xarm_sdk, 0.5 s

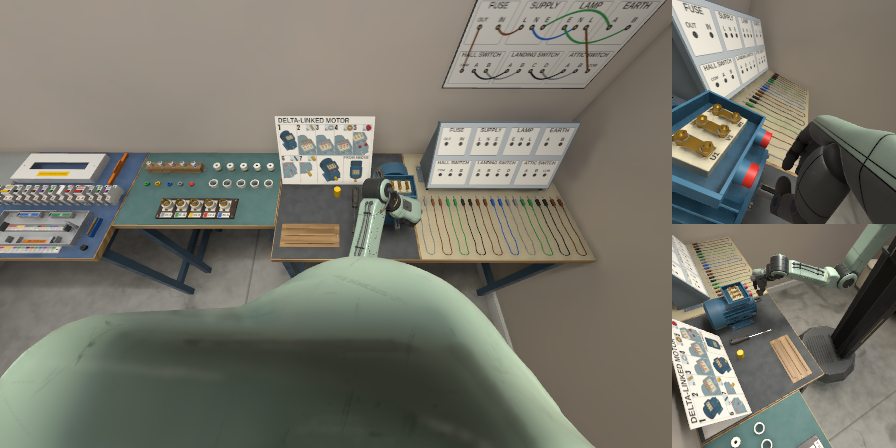R 601 -71 145, 17 3 -98, 20 -98 0, 3, tips 22 40 129, 24 72 131, 8 52 89, -13 49 80. Base. Camera 92 20 914, 46 15 -88, 31 -95 0
arm.set_servo_cartesian([600.7, -71.1, 144.7, 180.0, -10.0, 11.4])
arm.set_gripper_position(23)
arm.move_thumb(21.7, 40.0, 128.8)
arm.move_index(23.9, 72.1, 131.2)
arm.move_middle(8.3, 52.4, 89.4)
arm.move_ring(-13.5, 48.5, 79.8)
base.move(0.0, 0.0, 0.0)

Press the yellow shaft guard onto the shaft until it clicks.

arm.set_servo_cartesian([600.9, -71.1, 150.1, 180.0, -9.8, 11.5])
arm.set_gripper_position(89)
arm.move_thumb(22.7, 32.0, 137.8)
arm.move_index(21.9, 84.0, 143.2)
arm.move_middle(8.3, 52.5, 89.6)
arm.move_ring(-13.5, 48.8, 80.2)
base.move(-0.1, 0.0, 0.0)
